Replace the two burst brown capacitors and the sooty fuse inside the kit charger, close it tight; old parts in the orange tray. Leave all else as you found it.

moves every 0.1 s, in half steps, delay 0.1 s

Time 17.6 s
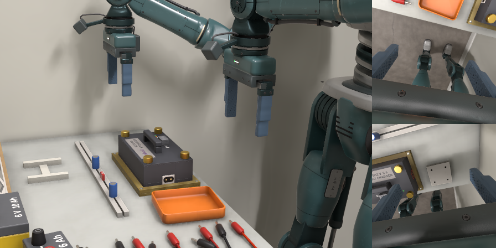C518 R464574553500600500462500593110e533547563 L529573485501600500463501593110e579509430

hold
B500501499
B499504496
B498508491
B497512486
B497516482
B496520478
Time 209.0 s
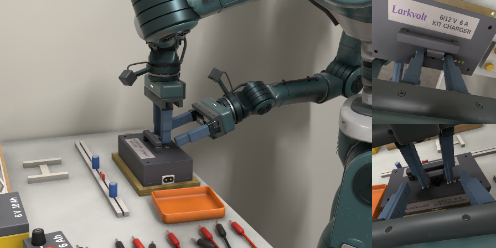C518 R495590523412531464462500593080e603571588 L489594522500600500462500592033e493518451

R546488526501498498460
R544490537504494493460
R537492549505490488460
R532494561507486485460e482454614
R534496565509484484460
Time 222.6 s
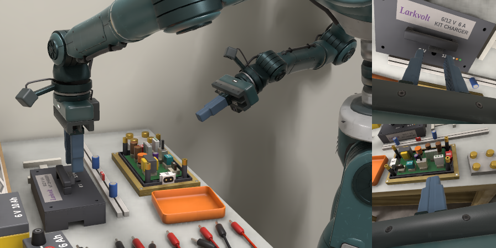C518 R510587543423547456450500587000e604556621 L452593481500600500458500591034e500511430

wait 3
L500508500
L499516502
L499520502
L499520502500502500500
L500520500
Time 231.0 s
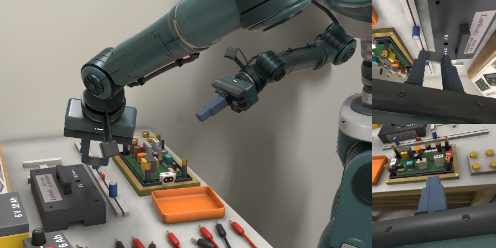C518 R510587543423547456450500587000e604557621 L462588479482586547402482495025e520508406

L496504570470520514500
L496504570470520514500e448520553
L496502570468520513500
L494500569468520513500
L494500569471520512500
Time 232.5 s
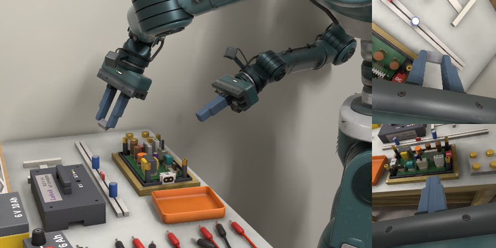C518 R510587543423547456450500587000e604557621 L457588535458589485429478567025e491518472

L494500566473518511500
L495504559475518511500
L497512544478516510500
L498522533481514510500
L500536518482514509500
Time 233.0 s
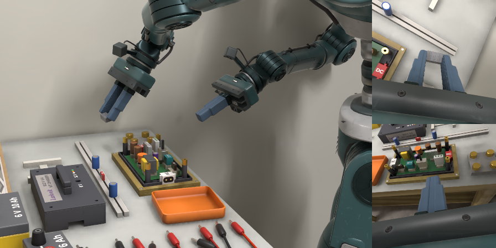C518 R510587543423547456450500587000e604557621 L456591549447580473442489581025e497520495

L499548510484514507500
L499554504484512507500
L500554503485510506500
L502546501488510505500
L500536500490508505500
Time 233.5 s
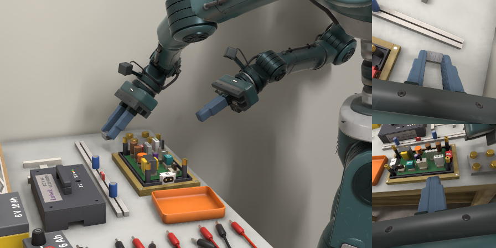C518 R510587543423547456450500587000e604557621 L456603550439572468451498587025e505527504

L500522500495504503500
L500508500497502500500
hold
L500500500500500500500
hold
hold
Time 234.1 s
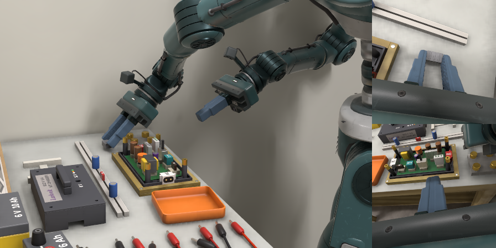C518 R510587543423547456450500587000e604557621 L456606550438571467453500588025e507529506

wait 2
L501502498
L501506498
L501510498
L500512500
L500512500
L501512498
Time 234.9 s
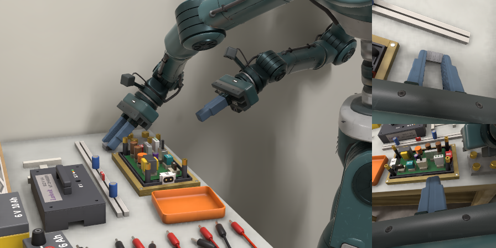C518 R510587543423547456450500587000e604557621 L456608550438571467453500588025e508530507

L500500500
hold
hold
hold
hold
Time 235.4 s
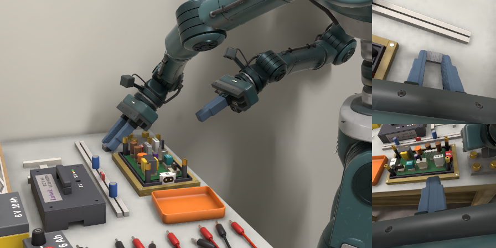C518 R510587543423547456450500587000e604557621 L456608550438571467453500588025e508530507

hold
L500500500500500500510
hold
hold
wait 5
R493500496 L502490501502500494500
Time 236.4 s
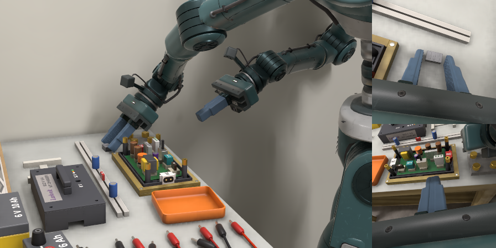C518 R510587543423547456450500587000e604557621 L456608550438571467453500588035e508530507

R486498491499500502500 L503478503505502488500
R475498484497498503500 L502462501508504481500
R466500479499498504500 L504450501512504473500
R454500471498498506500 L505440504516504469500
R446500468498498506500 L507438504517506467500
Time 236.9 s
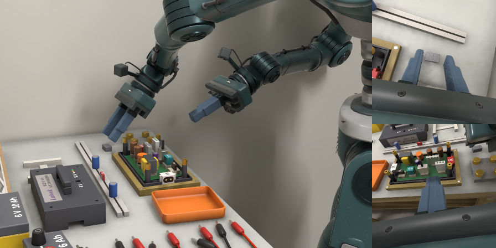C518 R504587539423545455449500586000e598559617 L457600551449582474455501589035e498522497

R442500467496498505500 L507444501515506470500
R440498465495498506500 L508454496512504473483
R445498466495498506500 L512470486510504479500
R451498469498498506500 L516480475508502481500
R461500475499498504500 L530492452508502481500
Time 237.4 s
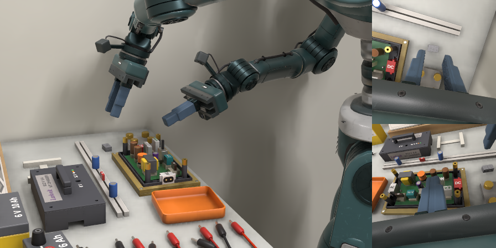C518 R489587530421538452448500585000e586561607 L460588549469594487460500591021e492515485

R469502481497500503500 L541498433509502477500
R479508488499500502500 L551504415509502474500
R486512491 L555504407510502472500
R493520496 L551506415511504475500
R498522499 L543508431508502478500
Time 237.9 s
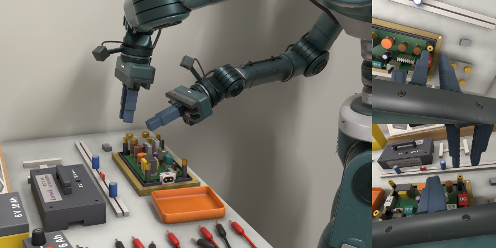C518 R482589526421536451447500585000e582562603 L472587530490599496461500592018e491516458

R500522500 L528516455504502485500
R502518501 L515520476502500491500
R500510500 L506516490501500496500
R500504500
hold
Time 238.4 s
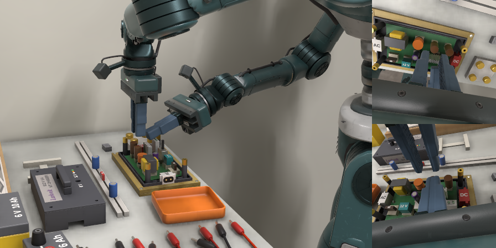C518 R482593526421536451447500585000e582563601 L477591521500600500462500593018e493517450

hold
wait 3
R500504500 L499512502
R500508500 L499524502
R500512500 L500530503
R500512500 L500528503
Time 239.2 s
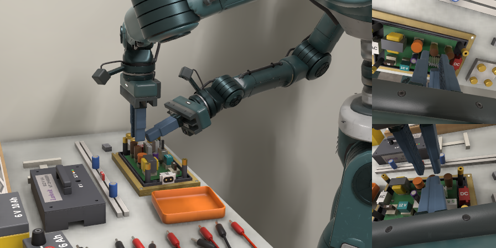C518 R482595526421536451447500585000e583563601 L477595521500600500462500593018e493519451

R500512500 L500524500
R500512500 L500520500
R499514502500500500500 L500518500
R500516503 L500518500
R502518504 L500512500
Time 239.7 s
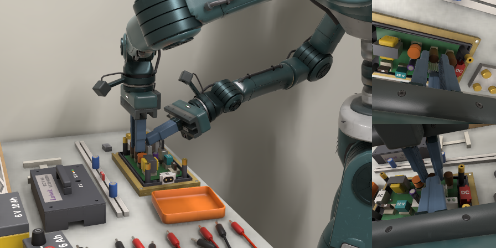C518 R482596525421534450447500585000e583564599 L477600522500600500462500593018e494521453

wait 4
L497500500
hold
L497500500
hold
hold
R503524503 L498500499500500500490
